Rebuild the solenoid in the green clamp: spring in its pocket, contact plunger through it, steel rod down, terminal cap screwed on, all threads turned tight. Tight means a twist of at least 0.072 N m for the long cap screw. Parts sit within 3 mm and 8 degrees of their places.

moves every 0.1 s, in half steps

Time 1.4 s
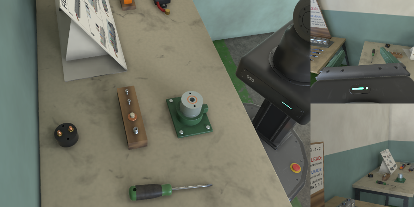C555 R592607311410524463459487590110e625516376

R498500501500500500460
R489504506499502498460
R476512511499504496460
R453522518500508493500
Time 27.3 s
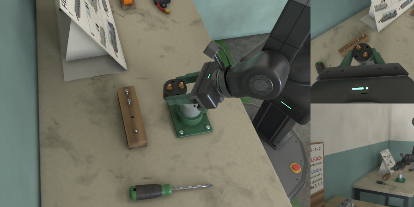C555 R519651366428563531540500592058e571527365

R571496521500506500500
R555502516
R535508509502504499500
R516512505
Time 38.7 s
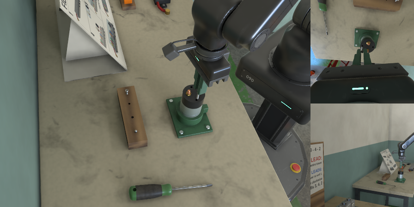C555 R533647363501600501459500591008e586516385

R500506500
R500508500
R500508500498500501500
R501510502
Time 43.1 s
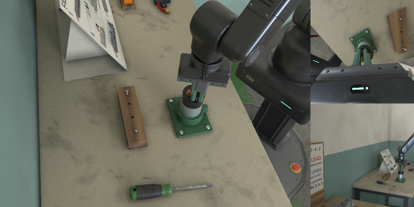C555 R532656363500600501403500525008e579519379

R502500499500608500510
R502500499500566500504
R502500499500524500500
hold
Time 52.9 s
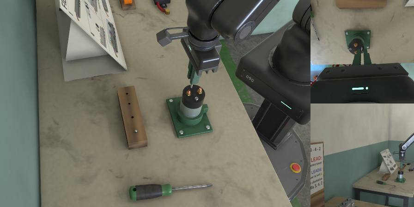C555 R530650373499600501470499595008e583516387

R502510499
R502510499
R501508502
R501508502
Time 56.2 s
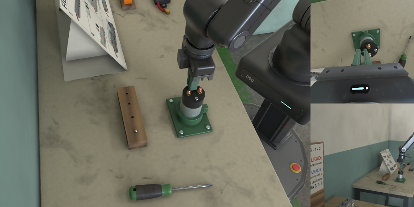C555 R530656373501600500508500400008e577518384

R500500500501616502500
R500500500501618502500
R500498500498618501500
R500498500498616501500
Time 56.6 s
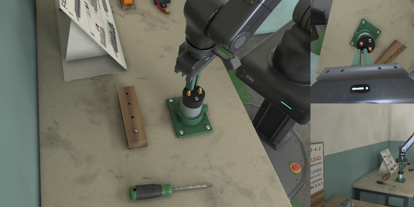C555 R530656373500600500427500432008e577518383

R500500500500616500500
R500500500500616500500
R500498500500616500500
R500498500501618502500
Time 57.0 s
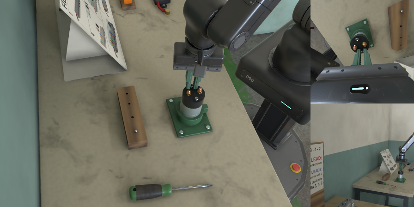C555 R530656373500600500401500514008e577518383

R500498500501618502500
R500500500500608500510
R500500500498566501504
R500498500500524503500
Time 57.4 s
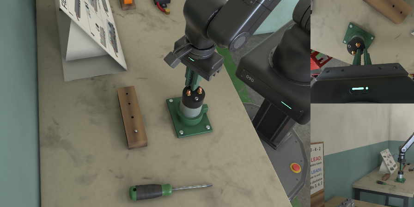C555 R530656373500600500428500570012e577518383

hold
R501500502
hold
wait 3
R503496500500450500500
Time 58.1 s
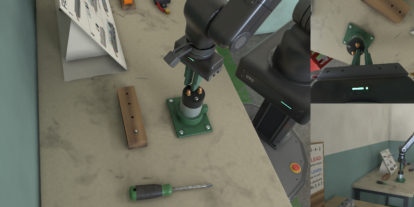C555 R530656373499600500429499570012e577518383

R503494500500400500500
R503496500500384500500
R502498499500384500500
R500500500500384500500
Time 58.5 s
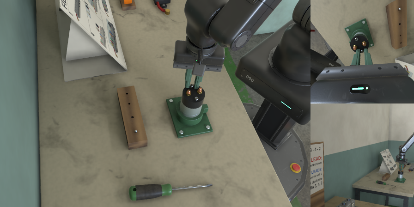C555 R530655373499600500400499496012e578518384

R500500500500382500500
R501500502500382500500
R503498500500384500500
R503498500500384500500
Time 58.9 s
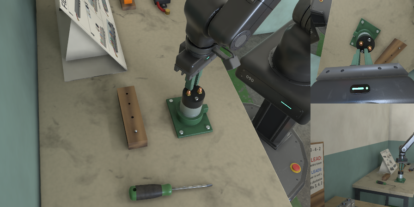C555 R530655373500600500432499427012e578518384

R500500500500382500500
R500500500500382500500
R500500500500384500500
R501498502501384502500
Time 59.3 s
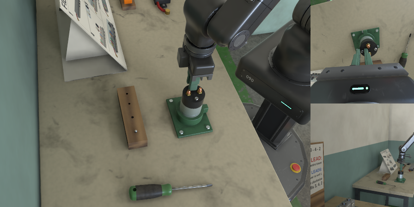C555 R530655373500600499515499401012e578518384

R503498500501384502500
R503500500500384500500
R500500500500382500500
R500500500500382500500
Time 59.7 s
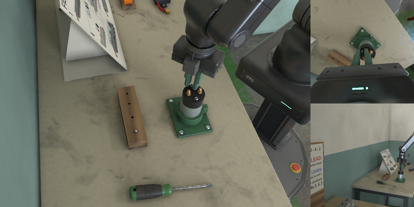C555 R530655373500600500591500459012e578518384

R503498500500384500500
R503498500500384500500
R501500502500382500500
R500500500500382500500
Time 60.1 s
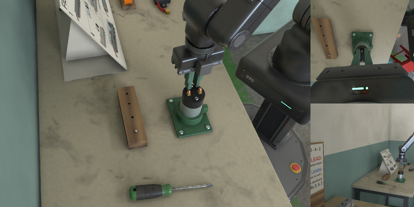C555 R530655373501600500589499546012e578518384

R500500500500384500500
R503498500500384500500
R503500500498384501500
R501502502498384501500
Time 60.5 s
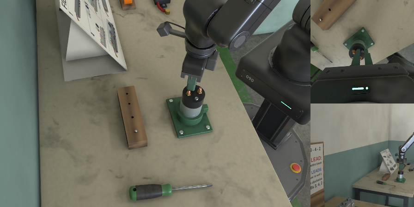C555 R530655373501600500521500598012e578518384

R501502502500390500488
R500502500500432500500
hold
R501500502500496500500
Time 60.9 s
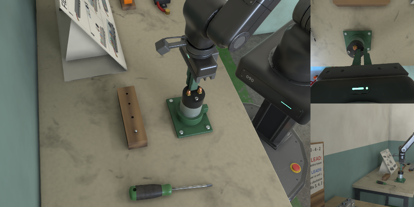C555 R530656373501600500469500595008e577518383

R501500502500508500500
R501500502500550500500
R503500500501594502500
R503500500501614502500
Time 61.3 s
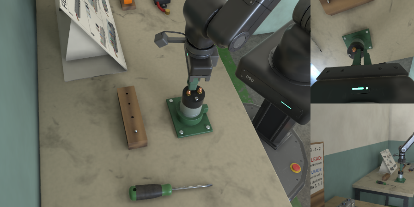C555 R530656373500600500505500600008e577518383

R502500499500616500500
R502500499500616500500
R502500499500616500500
R502500499500616500500
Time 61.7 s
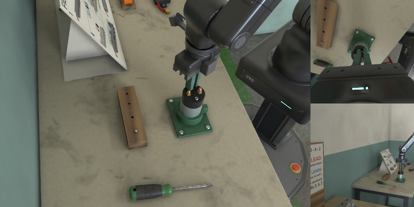C555 R530656373500600500581500559008e577518383

R500500500500618500500
R500500500498618501500
R500500500498616501500
R500500500500616500500
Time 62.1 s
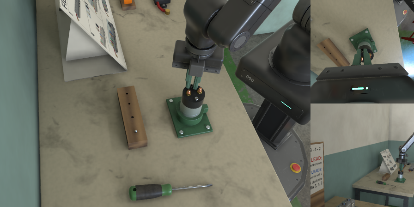C555 R530656373500600500599500485008e577518384

R500500500500618500500
R500500500500618500500
R500500500500616500500
R500500500500616500500
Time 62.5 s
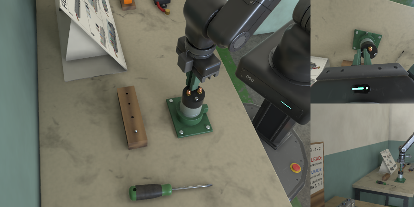C555 R530656373500600500540500408008e577518383

R500500500500616500500
R500500500500616500500
R500500500501618502500
R500500500501618502500
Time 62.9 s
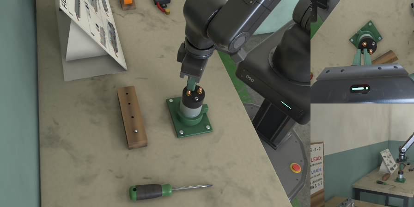C555 R530656373500600500454500411008e577519383

R500500500498616501500
R500500500498616501500
R500500500500618500500
R500500500500618500500
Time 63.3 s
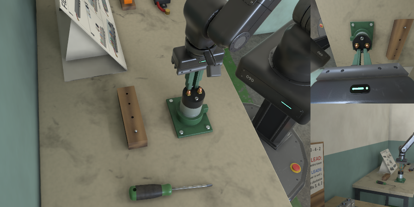C555 R530656373500600500402500480008e577519383

R500500500501616502500
R500500500501616502500
R501500502500608500510
R501500502498568501504
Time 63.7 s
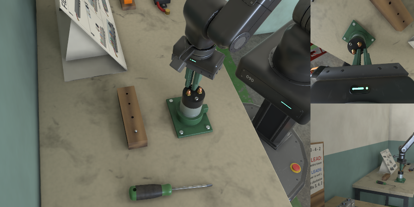C555 R530656373500600500421500562008e577519383

hold
hold
hold
hold
hold
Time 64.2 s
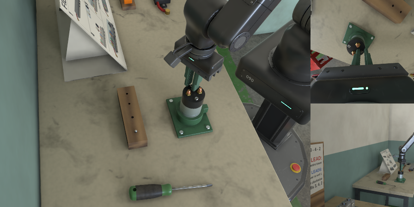C555 R530656374500600500428500569012e577518383

hold
R502496499500452500500
R502492499500402500500
R500494500500384500500
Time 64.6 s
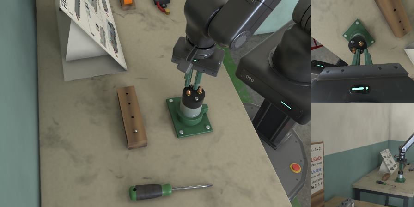C555 R530655373500600500404500529012e578518384

R500498500500384500500
R500500500500384500500
R503500500500382500500
R503500500500382500500
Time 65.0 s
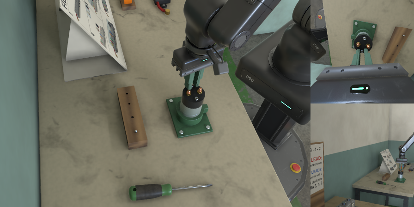C555 R530655373500600500418500443012e578518384

R500498500500384500500
R500498500500384500500
R501500502500384500500
R503500500500382500500
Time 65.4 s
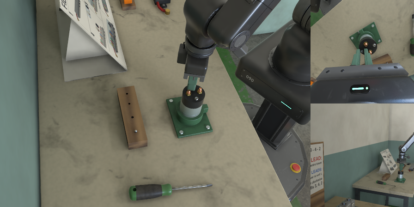C555 R530655373500600500492500400012e578518384

R503500500500382500500
R500498500500384500500
R500498500500384500500
R501500502500384500500
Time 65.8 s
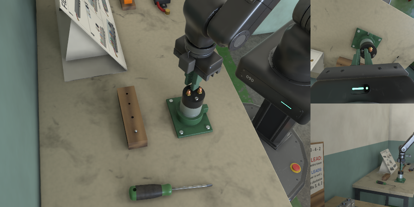C555 R530655373500600500573500431012e578518384

R503500500500384500500
R503500500500382500500
R500498500500382500500
R500498500500384500500
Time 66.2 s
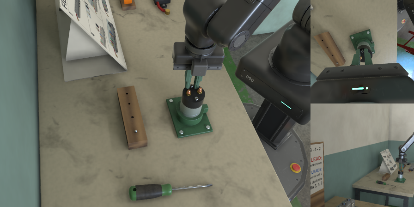C555 R530655373501600500599499514012e578518384

R501500502500384500500
R503500500500382500500
R503500500500382500500
R501500502498384501500
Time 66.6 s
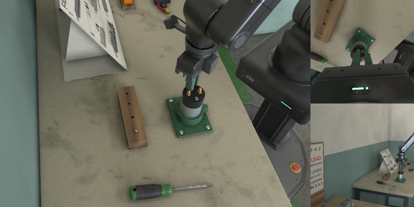C555 R530655373501600500551499586012e578518384

R501500502498384501500
R500502500500384500500
R500504500500392500488
R500502500500432500500
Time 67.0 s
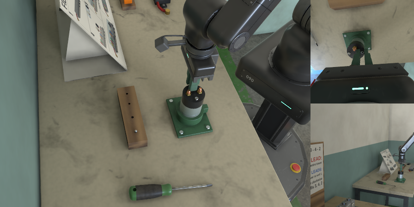C555 R530656373500600500473500596012e577519383

R503500500500476500500
hold
R503500500500508500500
R503500500500550500500
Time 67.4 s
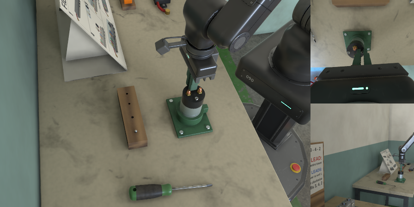C555 R530656373500600500475500597008e577519383

R503500500500594500500
R503500500500614500500
R502500499500618500500
R502500499500618500500
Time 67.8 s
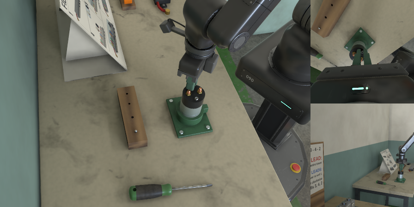C555 R530656374500600500557500582008e577519383

R502500499500618500500
R502500499500618500500
R502500499500618500500
R502500499500618500500
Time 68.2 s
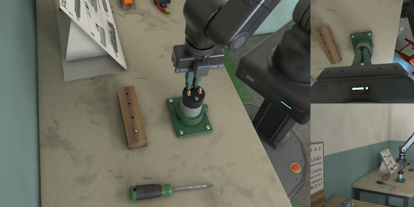C555 R530656374500600500598500518008e577519383

R502500499500616500500
R502500499500616500500
R500500497500618500500
R500500497498618501500
